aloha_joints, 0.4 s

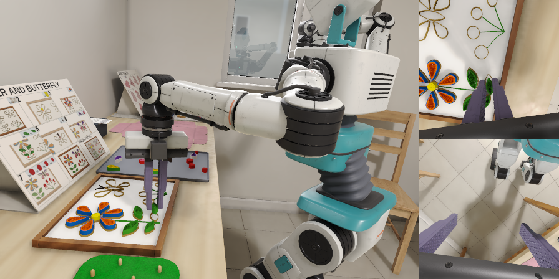R joints -16 138 44 124 -41 80 -125, 312 -203 273, 0 0 -100, 0 100 0, 128. L joints 104 130 -103 118 -99 92 -35, 160 571 46, 0 0 -100, -40 -92 0, 14. Torso joints 321. Base. Camera -318 856 370, 71 -65 -28, -65 -75 9
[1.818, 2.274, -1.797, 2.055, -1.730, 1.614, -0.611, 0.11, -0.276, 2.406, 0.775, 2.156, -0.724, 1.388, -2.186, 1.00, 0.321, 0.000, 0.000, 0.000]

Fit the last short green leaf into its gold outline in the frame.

[1.815, 2.274, -1.819, 2.054, -1.741, 1.590, -0.602, 0.07, -0.276, 2.406, 0.776, 2.156, -0.724, 1.389, -2.186, 1.00, 0.321, 0.000, 0.000, 0.000]
